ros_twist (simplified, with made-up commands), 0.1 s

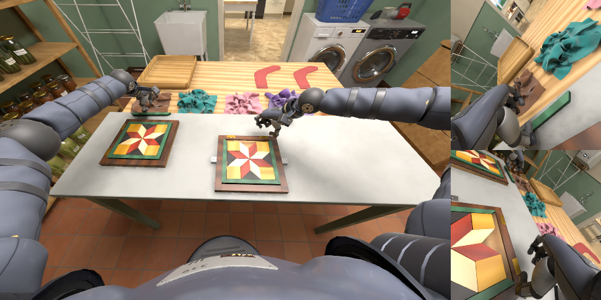R 543 -221 43, -2 2 -100, 81 58 -1, 24, tips 16 20 106, 16 74 107, 6 44 74, -10 40 66, -21 39 60. L 771 300 38, 5 19 -98, -99 14 -3, 22, tips 16 -21 107, 17 -71 108, 7 -44 74, -10 -40 66, -22 -39 59. Camera 124 -8 503, 60 -6 -80, -11 -99 0

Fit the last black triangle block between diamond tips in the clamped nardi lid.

right_twist: {linear: {x: 0.086, y: -0.158, z: -0.001}, angular: {x: -0.02, y: -0.02, z: -0.71}}
right_gripper: {position: 0.023}
right_thumb: {thumb_x: 0.000, thumb_y: 0.000, thumb_z: 0.000}
right_index: {index_x: 0.000, index_y: 0.000, index_z: 0.000}
right_middle: {middle_x: 0.000, middle_y: 0.000, middle_z: 0.000}
right_ring: {ring_x: 0.000, ring_y: 0.000, ring_z: 0.000}
right_little: {little_x: 0.000, little_y: 0.000, little_z: 0.000}
left_twist: {linear: {x: -0.016, y: 0.007, z: -0.021}, angular: {x: 0.00, y: 0.00, z: 0.00}}
left_gripper: {position: 0.012}
left_thumb: {thumb_x: 0.003, thumb_y: -0.031, thumb_z: -0.007}
left_index: {index_x: 0.003, index_y: 0.030, index_z: 0.000}
left_middle: {middle_x: 0.000, middle_y: 0.000, middle_z: 0.000}
left_ring: {ring_x: 0.000, ring_y: 0.000, ring_z: 0.000}
left_little: {little_x: 0.000, little_y: 0.000, little_z: 0.000}
